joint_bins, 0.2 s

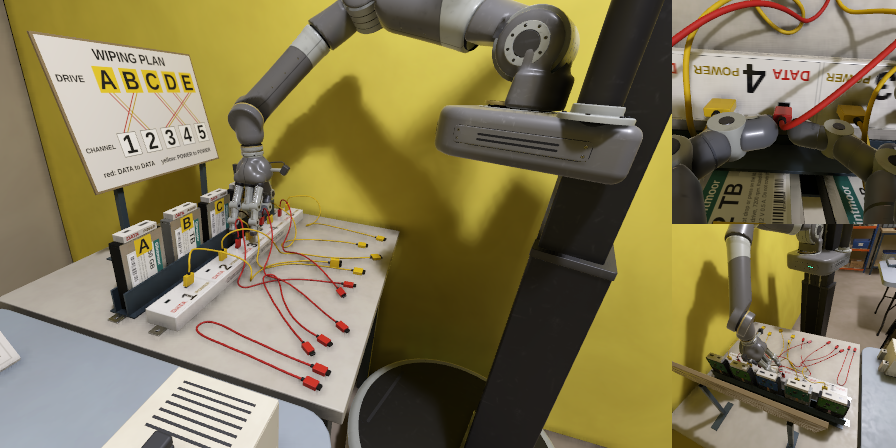R joints 5 71 30 79 -57 56 -85, 637 140 81, -11 -4 -99, -34 94 0, 7, tips 0 -17 159, 30 95 176, 0 13 160, -30 99 175. Torso joints 863. Base. Camera -53 755 454, 52 -76 -39, -80 -59 8

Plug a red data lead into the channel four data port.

127 128 126 132 125 120 133 0 128 128 128 128 128 128 128 128 128 128 128 128 128 128 128 128
